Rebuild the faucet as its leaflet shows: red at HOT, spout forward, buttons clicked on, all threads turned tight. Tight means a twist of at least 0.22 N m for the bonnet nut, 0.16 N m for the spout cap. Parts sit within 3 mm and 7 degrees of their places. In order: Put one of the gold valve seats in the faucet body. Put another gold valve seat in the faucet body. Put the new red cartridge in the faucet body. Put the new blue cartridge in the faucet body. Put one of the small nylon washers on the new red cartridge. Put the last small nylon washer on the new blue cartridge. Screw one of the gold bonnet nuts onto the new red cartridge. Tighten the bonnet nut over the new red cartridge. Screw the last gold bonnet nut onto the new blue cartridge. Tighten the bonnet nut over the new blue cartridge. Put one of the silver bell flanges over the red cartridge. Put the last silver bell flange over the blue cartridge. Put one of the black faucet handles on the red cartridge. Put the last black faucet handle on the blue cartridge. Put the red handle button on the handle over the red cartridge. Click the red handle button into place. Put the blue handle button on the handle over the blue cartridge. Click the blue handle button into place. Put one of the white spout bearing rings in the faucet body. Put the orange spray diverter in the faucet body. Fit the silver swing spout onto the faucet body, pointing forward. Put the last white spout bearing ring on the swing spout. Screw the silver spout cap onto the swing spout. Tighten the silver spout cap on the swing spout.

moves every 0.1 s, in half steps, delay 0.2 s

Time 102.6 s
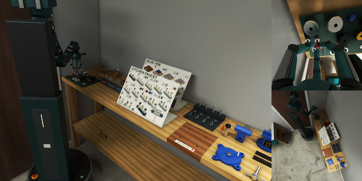C527 R372675705500600500517500401020t500482652i516509653m484509653e365630624

R500508500
hold
hold
Rt500502500i497498500m503498500
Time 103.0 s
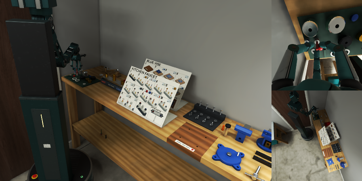C527 R372677705500600500517500401020t500482652i516509653m484509653e364630624

Rt500505500i495497500m505497500
hold
Rt500505500i495497500m505497500
Rt500505500i495497500m505497500
Rt500505500i495497500m505497500
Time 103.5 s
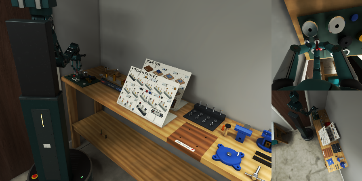C527 R372677705500600500517500401009t500487652i511506653m489506653e364630624

Rt500501500i498499499m502499499
Rt500505497i492495495m509495495
Rt500511493i485491489m516491489
Rt500515491i480489486m520489486
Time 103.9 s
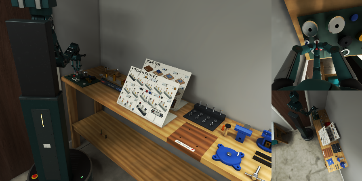C527 R372677705500600500517500401005t500489653i509505653m491505653e364630624

hold
hold
R501486498
R504470498
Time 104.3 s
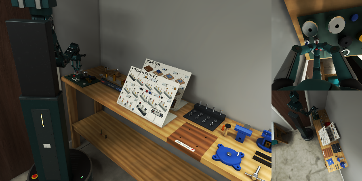C527 R372677705500600500517500401002t500490652i508505652m492505652e364630624

R516456494
R532450487
R556450476498504499500
R577456466498506499500
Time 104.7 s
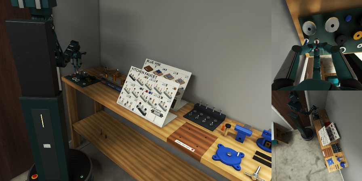C527 R376669704500600500517500401002t500490652i508505652m492505652e366630624

R591464458500506500500
R596472457500508500500
R597480456498508499500
R597482456498508499500
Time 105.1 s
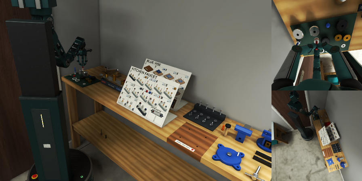C527 R394661696500600501512501401002t500490652i508505652m492505652e373630623

R597482456500508500500
R597482456500508500500
R597482456498508499500i482489488m518489487
R597482456498508499500
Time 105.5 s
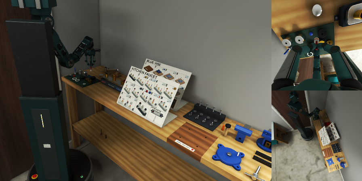C527 R414657686500600500506500400002t500490652i508505652m492505652e381629621

R599484457500508500500
R597488456500506500500
R587490461498504499500
R573492468498504499500
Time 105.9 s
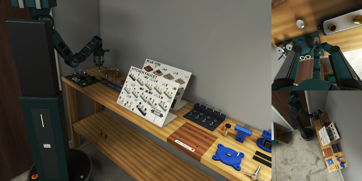C527 R435653677500600500501500400002t500490652i508505652m492504652e392625619

R547500478
R525506487
R508506495
R503500499
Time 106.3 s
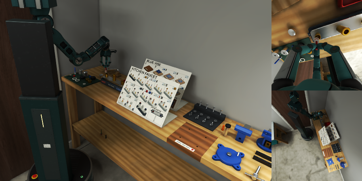C527 R447653672500600500499500400002t500490652i508505652m492504652e398622618

hold
hold
R501504498
R501508498
